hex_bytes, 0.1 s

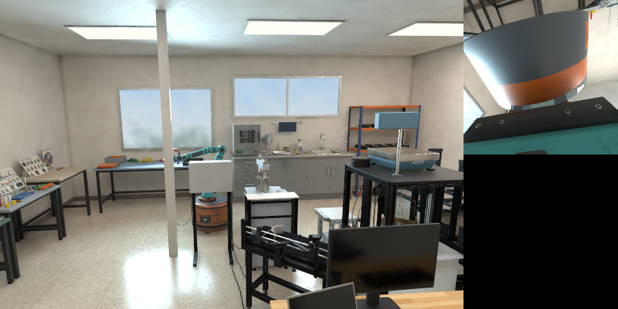R -912 659 3835, -100 0 -10, 10 0 -100, 34. Base. Camera 897, 0 16 99, 100 1 0

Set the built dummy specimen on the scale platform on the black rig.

800800800800800800BF46EB8D380C
